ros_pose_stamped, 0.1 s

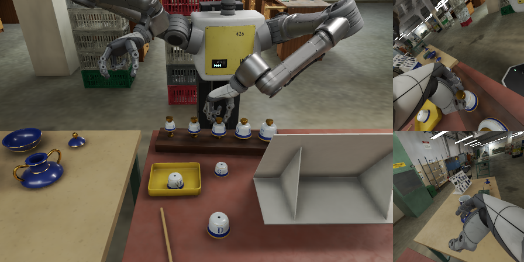R 514 -428 1182, 76 -5 -65, -6 -100 0, 63, tips 12 11 134, 26 90 135, 7 91 135, -11 44 71. L 481 -109 980, 0 0 -100, 41 91 0, 22, tips 15 -30 135, 25 -68 136, 7 -68 136, -11 -44 72. Base. Camera 1397 -292 1505, -84 9 -53, 12 99 -1
right_pose: {position: {x: 0.5145, y: -0.4277, z: 1.1824}, orientation: {x: 0.907, y: -0.028, z: 0.420, w: 0.013}}
right_gripper: {position: 0.0633}
right_thumb: {thumb_x: 0.0121, thumb_y: 0.0111, thumb_z: 0.1340}
right_index: {index_x: 0.0261, index_y: 0.0903, index_z: 0.1353}
right_middle: {middle_x: 0.0070, middle_y: 0.0909, middle_z: 0.1350}
right_ring: {ring_x: -0.0107, ring_y: 0.0436, ring_z: 0.0710}
left_pose: {position: {x: 0.4806, y: -0.1090, z: 0.9803}, orientation: {x: -0.208, y: -0.978, z: 0.001, w: 0.001}}
left_gripper: {position: 0.0222}
left_thumb: {thumb_x: 0.0151, thumb_y: -0.0296, thumb_z: 0.1347}
left_index: {index_x: 0.0254, index_y: -0.0677, index_z: 0.1362}
left_middle: {middle_x: 0.0068, middle_y: -0.0683, middle_z: 0.1356}
left_ring: {ring_x: -0.0107, ring_y: -0.0436, ring_z: 0.0715}
base: {forward: 0.0000, left: 0.0000, turn_left: 0.000}

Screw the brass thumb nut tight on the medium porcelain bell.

right_pose: {position: {x: 0.5147, y: -0.4279, z: 1.1821}, orientation: {x: 0.907, y: -0.028, z: 0.420, w: 0.013}}
right_gripper: {position: 0.0638}
right_thumb: {thumb_x: 0.0119, thumb_y: 0.0112, thumb_z: 0.1340}
right_index: {index_x: 0.0261, index_y: 0.0905, index_z: 0.1353}
right_ring: {ring_x: -0.0107, ring_y: 0.0436, ring_z: 0.0711}
left_pose: {position: {x: 0.4812, y: -0.1095, z: 0.9796}, orientation: {x: -0.358, y: -0.934, z: 0.001, w: 0.001}}
left_gripper: {position: 0.0137}
left_thumb: {thumb_x: 0.0156, thumb_y: -0.0381, thumb_z: 0.1327}
left_index: {index_x: 0.0249, index_y: -0.0633, index_z: 0.1347}
left_middle: {middle_x: 0.0068, middle_y: -0.0647, middle_z: 0.1341}
left_ring: {ring_x: -0.0107, ring_y: -0.0436, ring_z: 0.0708}
base: {forward: -0.0001, left: 0.0000, turn_left: 0.000}
